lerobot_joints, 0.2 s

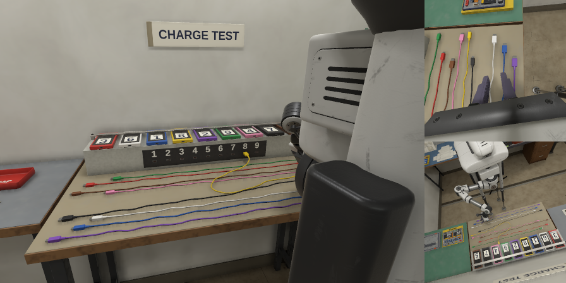R joints 97 102 -94 137 -113 99 125, 541 -289 79, 5 -58 -82, -100 -8 -1, 25. Torso joints 594. Base. Camera 54 271 410, 87 -36 -33, -38 -92 0
{"j1.pos": 97.1, "j2.pos": 102.5, "j3.pos": -93.7, "j4.pos": 136.8, "j5.pos": -113.3, "j6.pos": 98.7, "j7.pos": 124.9, "grip.pos": 23, "t1.pos": 593.9, "forward.pos": 0.0, "left.pos": 0.0, "turn_left.pos": 0.0}

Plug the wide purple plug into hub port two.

{"j1.pos": 100.8, "j2.pos": 104.0, "j3.pos": -95.9, "j4.pos": 137.5, "j5.pos": -110.6, "j6.pos": 100.0, "j7.pos": 133.4, "grip.pos": 23, "t1.pos": 593.8, "forward.pos": -0.1, "left.pos": -0.1, "turn_left.pos": 0.0}
